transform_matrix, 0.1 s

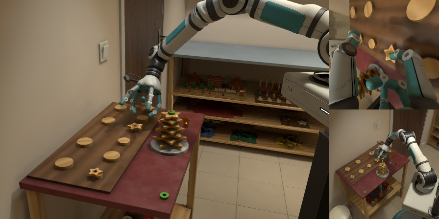R 600 -338 87, 32 58 -75, -82 -24 -52, 83, tips 0 -93 146, 33 -11 147, -12 -17 93, -20 28 147, -86 -28 147. Base. Camera 684 790 566, -14 -91 -38, -99 14 4
matrix: 0.480 -0.818 0.317 0.600 -0.783 -0.237 0.575 -0.338 -0.396 -0.524 -0.754 0.087; gripper: 0.083; thumb: 0.000 -0.093 0.146; index: 0.033 -0.011 0.147; middle: -0.012 -0.017 0.093; ring: -0.020 0.028 0.147; little: -0.086 -0.028 0.147
base: 0.000 0.000 0.000

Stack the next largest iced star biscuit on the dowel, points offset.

matrix: 0.486 -0.811 0.325 0.609 -0.784 -0.241 0.572 -0.346 -0.386 -0.533 -0.753 0.070; index: 0.033 -0.011 0.146; ring: -0.020 0.028 0.146; little: -0.085 -0.028 0.147
